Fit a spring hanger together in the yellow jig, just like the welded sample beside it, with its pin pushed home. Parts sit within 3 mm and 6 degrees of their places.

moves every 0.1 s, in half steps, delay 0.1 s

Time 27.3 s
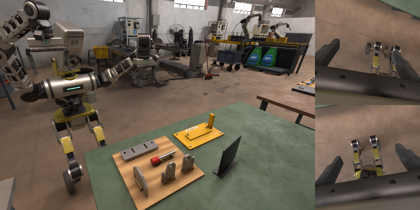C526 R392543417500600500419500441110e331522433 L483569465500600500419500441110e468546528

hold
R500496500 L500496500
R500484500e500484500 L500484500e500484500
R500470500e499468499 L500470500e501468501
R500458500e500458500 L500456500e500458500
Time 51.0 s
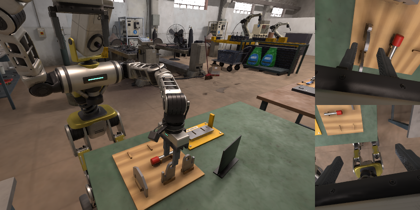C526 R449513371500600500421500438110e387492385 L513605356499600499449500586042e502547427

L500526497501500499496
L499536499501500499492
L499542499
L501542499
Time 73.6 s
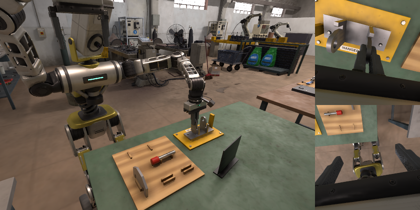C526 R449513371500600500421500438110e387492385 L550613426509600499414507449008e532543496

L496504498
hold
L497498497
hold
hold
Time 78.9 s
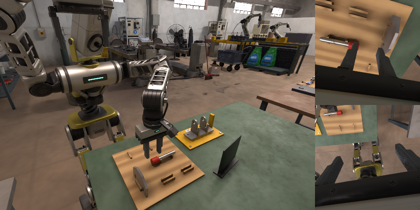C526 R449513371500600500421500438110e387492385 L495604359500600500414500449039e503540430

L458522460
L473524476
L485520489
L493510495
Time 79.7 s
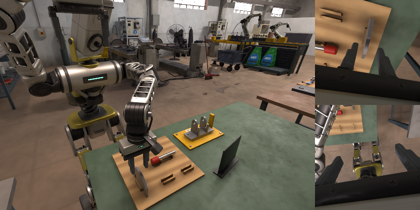C526 R449513371500600500421500438110e387492385 L485609349500600500414500449039e491547421

L501514501500500500495
L501526501
L503534503500500500496
L500540503
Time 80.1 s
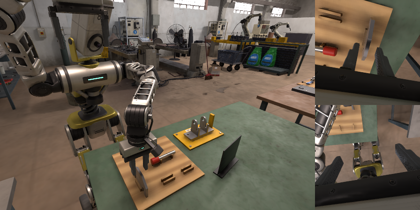C526 R449513371500600500421500438110e387492385 L485613349500600500414500449030e491550421

L501540501
L501532499
L501520501
L500508500
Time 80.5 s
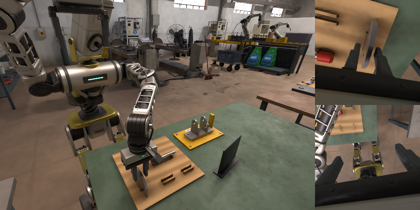C526 R449513371500600500421500438110e387492385 L486620350500600500414500449030e491553421

L500504500500500500497
hold
L500500500500500500473
hold
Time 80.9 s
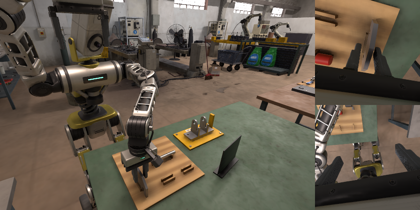C526 R449513371500600500421500438110e387492385 L486621350500600500414500449027e491554421

hold
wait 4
L501494501
L501486501
L501470501
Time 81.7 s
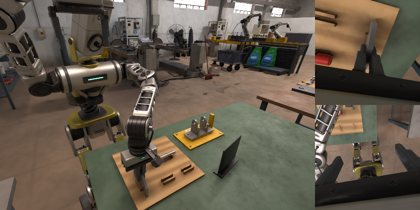C526 R449513371500600500421500438110e387492385 L485621350500600500414500449008e492554421

L503456503e501470501
L511448509500494500500e512462511
L519450518500488500500e525460518
L535454533500478500500
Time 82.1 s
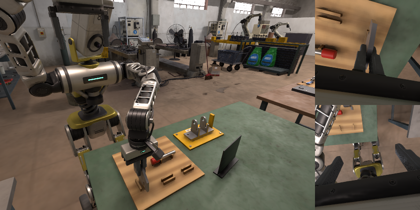C526 R449513371500600500421500438110e387492385 L487612351500600500415500447008e495546423

L547462544500468500500
L555470550500464500500
L557476551501464501500
L557474551501464501500
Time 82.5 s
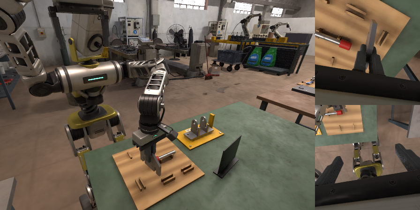C526 R449513371500600500421500438110e387492385 L496606359501600499427500431008e504541430

L554472551500464500500e541470549
L554470551500466500500e536468551
L554472551500466500500e533472551
L555474550500464500500
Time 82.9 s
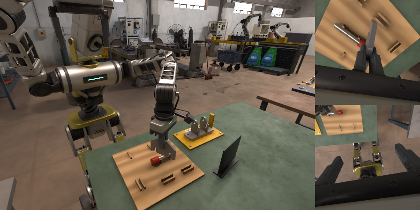C526 R449513371500600500421500438110e387492385 L508601370500600500448500415008e513535441

L555474550500464500500
L554474551500464500500
L555476552501466499500
L557482551501466499500
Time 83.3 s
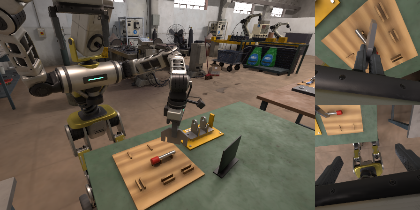C526 R449513371500600500421500438110e387492385 L519596380500600499472500404008e520531453

L558490553500468500500e520490549
L557494554500470500500e519492551
L557494554500470500500e517498549
L557496554500470500500e516502545
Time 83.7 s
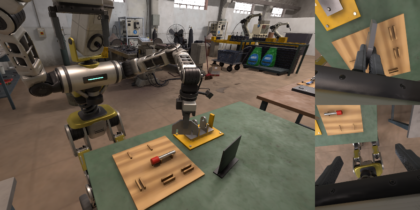C526 R449513371500600500421500438110e387492385 L532593392501600500496500400008e524530464

L557496554500472500500e513500545
L555496552500472500500
L555496552500470500500
L558498553501470499500e515522540
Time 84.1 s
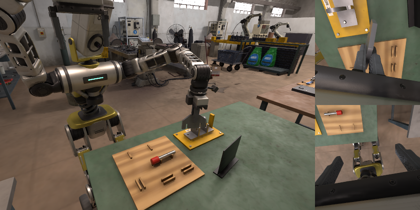C526 R449513371500600500421500438110e387492385 L544593403500600500518500402008e527530474

L558498553501470499500e514522536
L557498554500470500500e508510536
L554498551500472500500
L541510546500478500500
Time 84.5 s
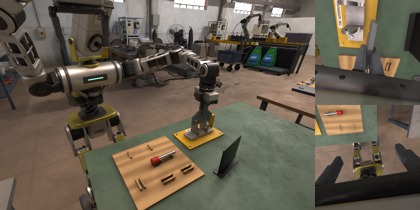C526 R449513371500600500421500438110e387492385 L556593414500600500539500408008e530534482

L526526538500484500500
L510536529500490500500e508528527
L498536518
L494528511
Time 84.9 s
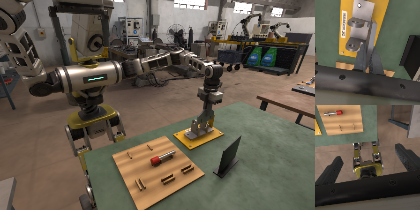C526 R449513371500600500421500438110e387492385 L563598423500600500551500414008e531538488

L495514507
L497504503
L499500501
hold
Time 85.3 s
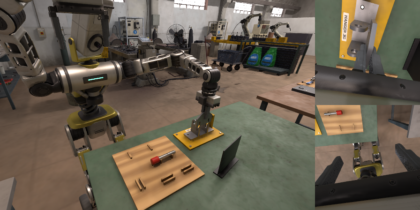C526 R449513371500600500421500438110e387492385 L562603425500600500551500414008e532540490

hold
L497500500
L497502500
L497506500
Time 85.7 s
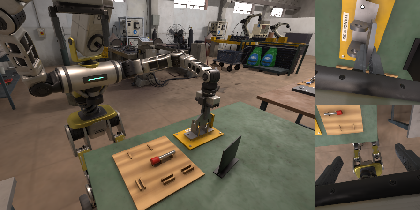C526 R449513371500600500421500438110e387492385 L561603425500600500551500414008e532540490

L497510503
L497510503
L499510501
L500508500
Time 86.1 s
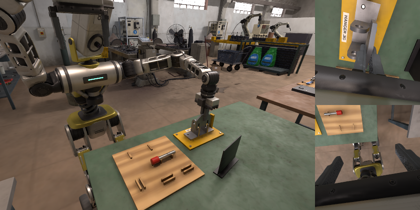C526 R449513371500600500421500438110e387492385 L561606425500600500551500414008e532541491

L500506500
hold
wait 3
L500498500
L500502500
